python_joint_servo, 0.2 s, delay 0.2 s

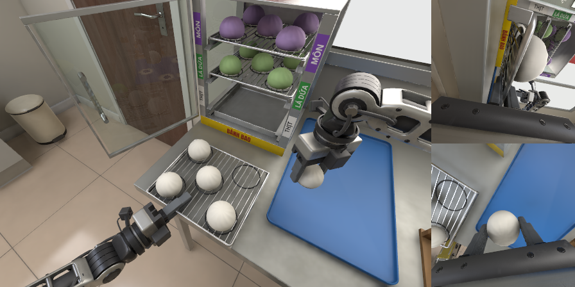R joints 66 51 -72 115 -104 96 43, 392 -200 108, 0 0 -100, 31 -95 0, 61. L joints -15 43 -39 108 22 22 89, 351 92 30, 72 -70 1, -2 0 100, 5. Torso joints 397. Base. Head 3 47. Camera 120 4 490, 68 4 -73, 5 -100 0
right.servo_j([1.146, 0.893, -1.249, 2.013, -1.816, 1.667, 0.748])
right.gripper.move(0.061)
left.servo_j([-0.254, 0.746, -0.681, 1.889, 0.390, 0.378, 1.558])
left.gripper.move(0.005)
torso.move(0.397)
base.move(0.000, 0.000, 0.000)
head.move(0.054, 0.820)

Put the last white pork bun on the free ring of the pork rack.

right.servo_j([1.184, 0.546, -1.296, 1.840, -1.870, 1.715, 0.907])
right.gripper.move(0.060)
left.servo_j([-0.253, 0.744, -0.684, 1.883, 0.387, 0.396, 1.558])
left.gripper.move(0.000)
head.move(0.052, 0.820)
